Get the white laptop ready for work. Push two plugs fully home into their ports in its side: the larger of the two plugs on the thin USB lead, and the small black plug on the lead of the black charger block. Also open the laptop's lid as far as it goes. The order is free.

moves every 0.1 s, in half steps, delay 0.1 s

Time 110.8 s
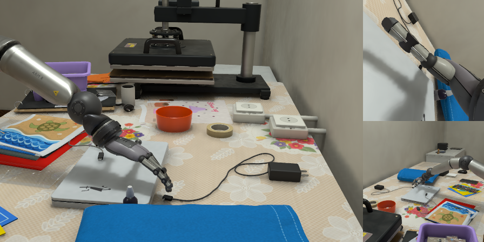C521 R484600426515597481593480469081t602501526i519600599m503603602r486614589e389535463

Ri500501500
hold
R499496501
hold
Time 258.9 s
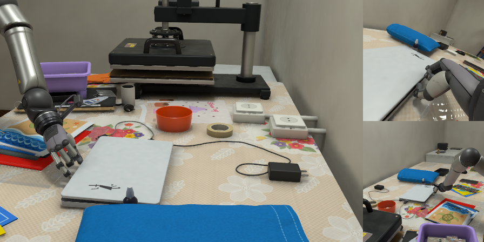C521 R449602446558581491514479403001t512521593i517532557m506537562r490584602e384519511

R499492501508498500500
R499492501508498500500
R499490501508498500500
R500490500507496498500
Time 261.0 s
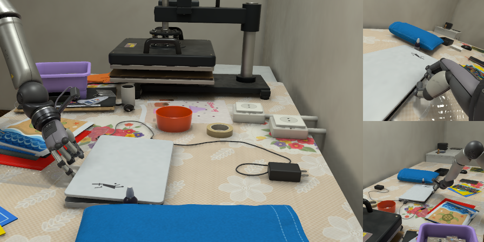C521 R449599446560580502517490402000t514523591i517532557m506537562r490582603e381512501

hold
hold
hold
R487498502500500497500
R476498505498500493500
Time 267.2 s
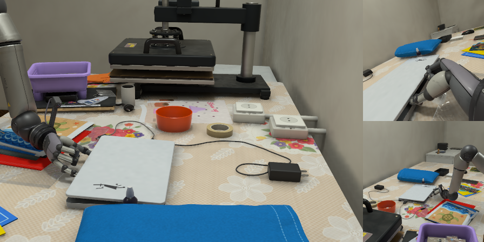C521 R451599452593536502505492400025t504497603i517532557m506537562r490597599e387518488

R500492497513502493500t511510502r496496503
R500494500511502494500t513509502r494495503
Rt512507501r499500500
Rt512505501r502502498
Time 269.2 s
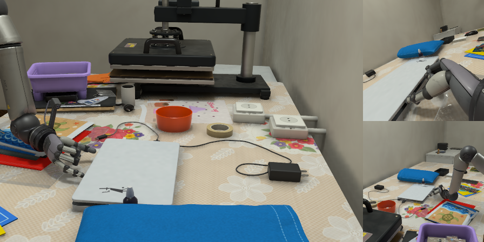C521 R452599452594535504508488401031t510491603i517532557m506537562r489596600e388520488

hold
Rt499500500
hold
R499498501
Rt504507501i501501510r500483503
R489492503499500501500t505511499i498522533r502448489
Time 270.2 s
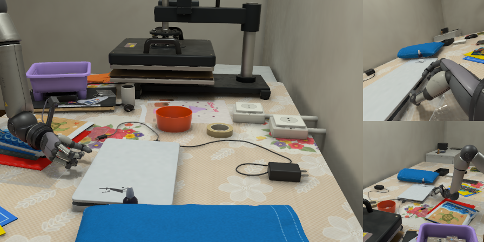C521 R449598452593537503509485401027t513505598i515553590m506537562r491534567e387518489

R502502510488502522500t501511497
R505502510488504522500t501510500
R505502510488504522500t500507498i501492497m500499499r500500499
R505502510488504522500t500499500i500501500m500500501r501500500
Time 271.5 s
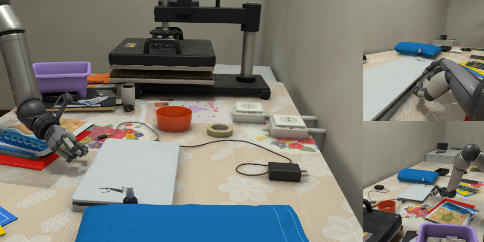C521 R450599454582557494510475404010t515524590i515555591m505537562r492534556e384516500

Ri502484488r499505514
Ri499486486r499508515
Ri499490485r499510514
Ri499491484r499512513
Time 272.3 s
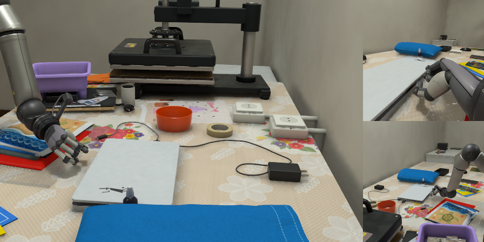C521 R450599454582557494510475404000t515523590i517529562m505537562r490554588e384516500

Rr499521503
Rr499517502
Rr500513502
Rr500510502
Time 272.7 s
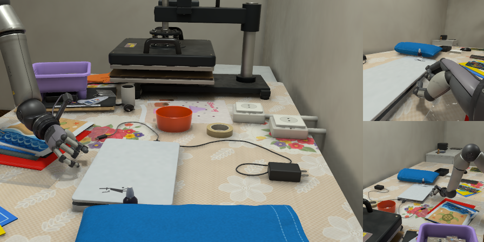C521 R450599454582557494510475404000t515523590i517532557m505537562r489581594e384516500

Rr500509501
R501504501r499509501
R507512501r499509500
R510518501501498499500r499508499
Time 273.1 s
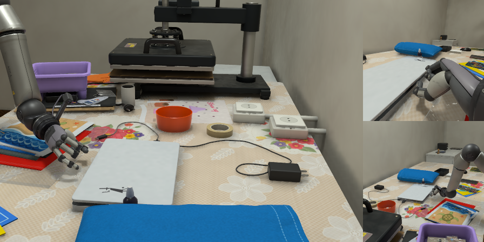C521 R450599454582557494510475404000t515523590i517532557m505537562r488592596e385516500

R511520500r500508499
R511520500r500508498
R510518501r500508498
R507512501r499508497
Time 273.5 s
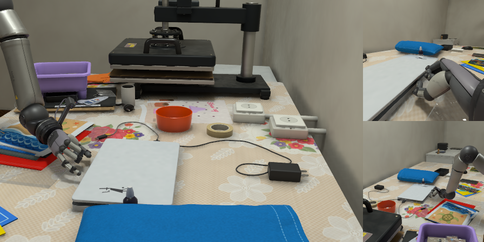C521 R452602454582557494511475404000t515523590i517532557m505537562r488603595e387519498

Rr499507497
hold
hold
hold
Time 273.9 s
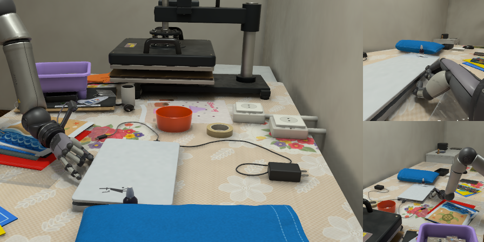C521 R453604454582557495511475404000t515523590i517532557m505537562r487613591e388520498

R504498501501500501500
R509496503501498501500
R510496501
hold
R506498500
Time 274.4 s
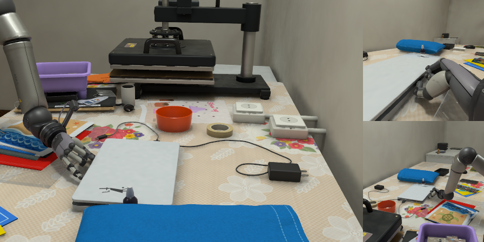C521 R454604454582557496512476404000t515523590i517532557m505537562r487613591e388520498

R504498501501498499500
hold
hold
R501498501500500500500
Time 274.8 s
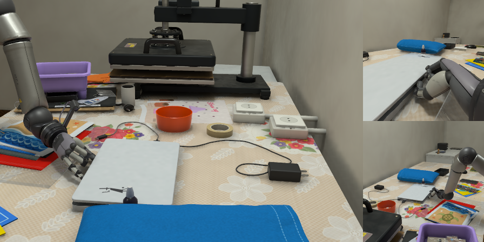C521 R455604454582557497512477404000t514524590i517532557m505537562r487613591e388520497

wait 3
R500496500503500500500
R500494500506498500500
R500492500508498500500
R500490500510498498500
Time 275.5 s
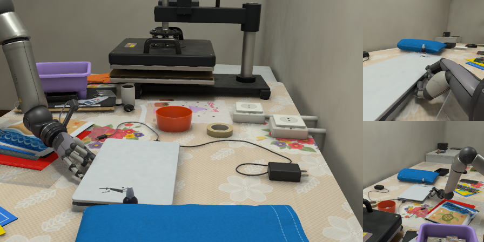C521 R455604454582557498513478403000t513523590i517532557m505537562r487613591e388520497

R501490501511500497500
R500490500513500495500
hold
Rr500499500
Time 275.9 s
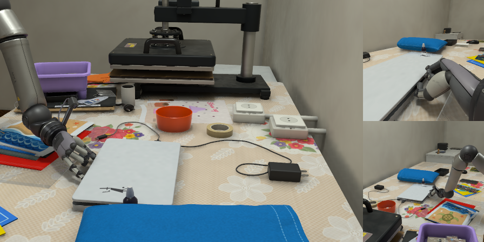C521 R455603454583556502513484402000t512522591i517532557m505537562r487613591e387518494

R499492501
R499494501r499498500
Rr499498500
Rr498498501
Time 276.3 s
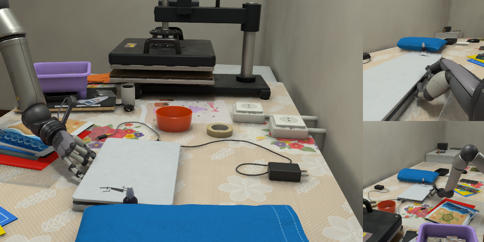C521 R455602454583556502513485402000t511522591i517532557m505537562r487612590e386518493

hold
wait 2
R499494501499498499500
hold
R499492501503498497500
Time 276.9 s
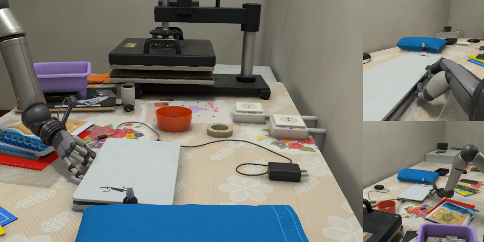C521 R455602454583556502513485402000t511522591i517532557m505537562r485611591e386518493

R499492501507500496500
R499490499508500494500
R499490499507500496500
Rr502501501
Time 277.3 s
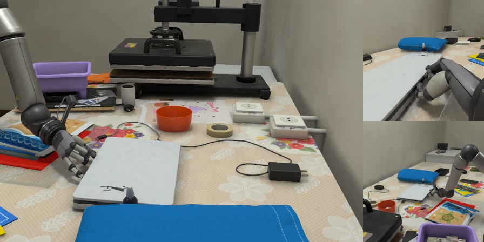C521 R455602454584554504513487402000t511522591i517532557m505537562r485612590e386517492

R497492500r504500502
Rr505499502
Rr505500501
R497496503
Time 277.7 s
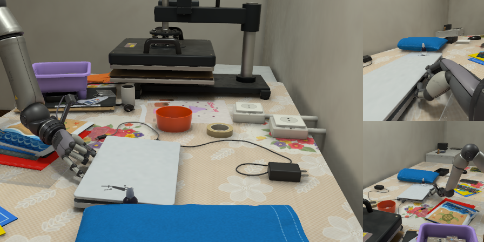C521 R455601454585553504513488401000t512522591i517532557m505537562r487613591e385516491

Rr503499500
R499498501497498500500
R499500501496498502500
R499500501494498503500
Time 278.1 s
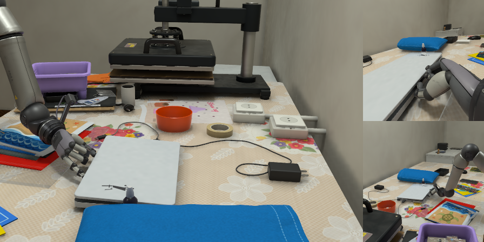C521 R455601454585553504513488402000t512522591i517532557m505537562r489613591e386517491

R500502503493498504500
R500502503492498503500
R500502503492498503500
R500500503r494500500
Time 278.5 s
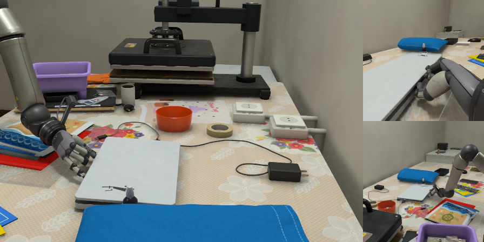C521 R455602454584555503514485402000t512522591i517532557m505537562r490612591e386518492

R499498501496498502500r491500499
Rr491500499
R499498501r499500500
Rr504500500
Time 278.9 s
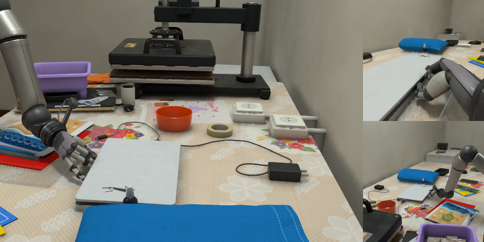C521 R456603454583556502515482403000t512522591i517532557m505537562r482612590e387518493

Rr505500500
Rr503500500
hold
hold
hold
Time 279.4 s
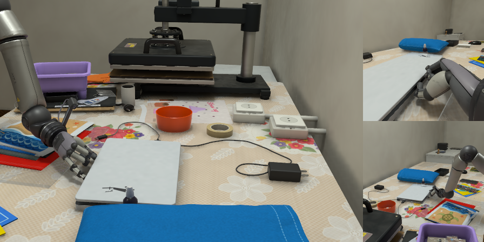C521 R456603454583556502515482403000t512522591i517532557m505537562r486612590e387519493

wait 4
R499494501503498500500
R500492500507498498500
R499490499510498495500
R499488499513500493500r501500501
R499488499513500493500
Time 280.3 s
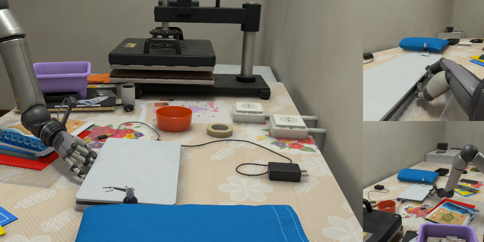C521 R456602454583555505516485402000t511522591i517532557m505537562r487613590e387518492

R497490500511500494500r500498502
Rr499496503
R496492502r499495503
Rr499494503
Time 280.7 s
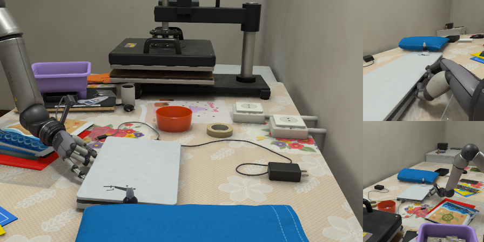C521 R456602454585552507515489402000t511522591i517532557m505537562r486613591e386517489

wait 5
R497494503
hold
hold
hold
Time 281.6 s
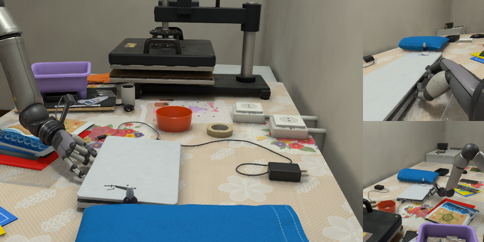C521 R456601454585552507515490402000t511522591i517532557m505537562r485609592e385516489

R499498501496500502500
R497500503490502505500
R497502503486504506500r502505497
R499504504485504507500r503507496
R500504503487504505500r502505497
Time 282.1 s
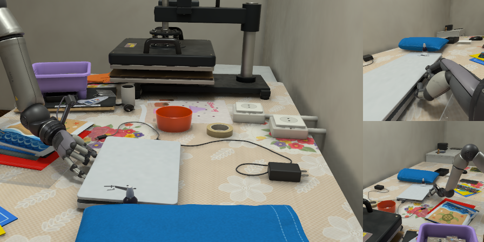C521 R456602454584554505514486402000t511522591i517532557m505537562r486609593e386517491

Rr500501500
Rr499498501
R497498500499500501500
hold
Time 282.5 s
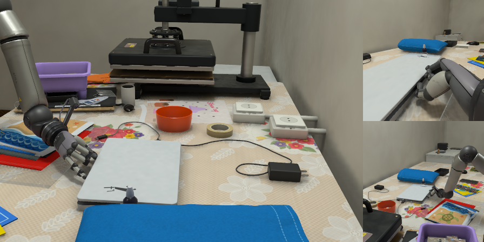C521 R456603455583556500513481403000t512522591i517532557m505537562r487612591e387519495

hold
R499498501500500500500
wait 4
R497496500494504503500
R497496500489508506500
